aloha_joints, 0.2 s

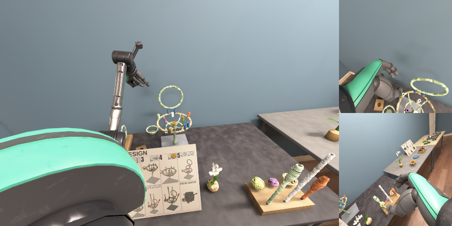R joints 0 63 35 127 93 -66 60, 431 -265 498, 20 81 -55, 97 -23 0, 60, tips 15 9 124, 24 85 125, 7 85 125, -10 40 66, -21 39 60. L joints 33 50 36 96 16 -101 68, 427 670 472, 63 -5 -78, 4 -99 10, 36, tips 14 -21 124, 23 -73 125, 6 -72 125, -10 -40 66, -21 -40 59. Torso joints 304. Base. Head 48 28. Camera 91 68 665, 56 66 -50, 74 -67 -5
[0.568, 0.865, 0.622, 1.682, 0.277, -1.757, 1.180, 0.38, 0.014, -0.021, 0.124, 0.023, -0.073, 0.125, 0.006, -0.072, 0.125, -0.010, -0.040, 0.066, -0.021, -0.040, 0.059, -0.003, 1.102, 0.609, 2.216, 1.617, -1.146, 1.053, 0.63, 0.015, 0.009, 0.124, 0.024, 0.085, 0.125, 0.007, 0.085, 0.125, -0.010, 0.040, 0.066, -0.021, 0.039, 0.060, 0.304, 0.000, 0.000, 0.000, 0.843, 0.481]

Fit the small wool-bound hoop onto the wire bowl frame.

[0.531, 0.936, 0.647, 1.754, 0.214, -1.898, 1.244, 0.37, 0.014, -0.022, 0.124, 0.023, -0.073, 0.125, 0.006, -0.072, 0.125, -0.010, -0.040, 0.066, -0.022, -0.040, 0.059, -0.003, 1.102, 0.610, 2.217, 1.617, -1.146, 1.054, 0.63, 0.015, 0.009, 0.124, 0.024, 0.085, 0.125, 0.007, 0.085, 0.125, -0.010, 0.041, 0.066, -0.021, 0.039, 0.060, 0.304, 0.000, 0.000, 0.000, 0.842, 0.480]
